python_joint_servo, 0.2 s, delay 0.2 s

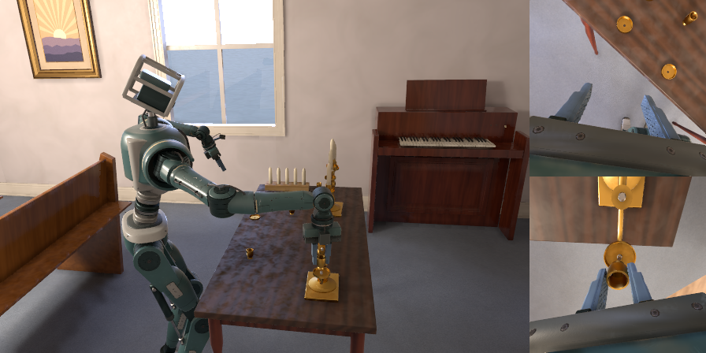R joints 68 69 -61 53 -101 92 -94, 445 -627 227, -2 0 -100, 97 -24 -1, 29. L joints 77 96 -87 130 -111 61 39, 378 388 237, 41 -1 -91, -1 -100 1, 73. Torso joints 436. Base. Camera -88 -1654 930, 31 89 -34, 94 -34 -3
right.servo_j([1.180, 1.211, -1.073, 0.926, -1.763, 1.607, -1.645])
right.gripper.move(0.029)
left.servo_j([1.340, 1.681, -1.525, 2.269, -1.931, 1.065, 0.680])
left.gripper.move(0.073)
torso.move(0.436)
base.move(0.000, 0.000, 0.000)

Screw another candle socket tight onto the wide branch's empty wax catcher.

right.servo_j([1.159, 1.188, -1.078, 0.908, -1.762, 1.576, -1.640])
right.gripper.move(0.000)
